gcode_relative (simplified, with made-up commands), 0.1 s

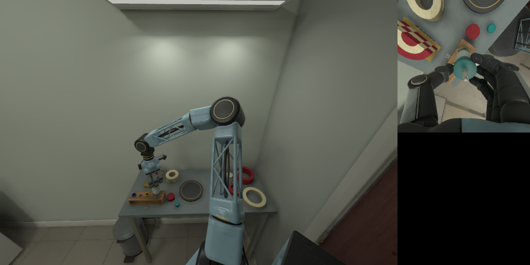R 625 -84 1057, -3 0 -100, -98 21 2, 49, tips 0 -35 176, 30 22 176, 0 38 178, -30 25 176. Camera 3 138 1722, 62 -62 -48, -71 -71 0

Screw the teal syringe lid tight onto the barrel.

G91 G1 X-0.6 Y-0.4 Z-1.1 A0.2 B0.2 C-10.3 S34.4
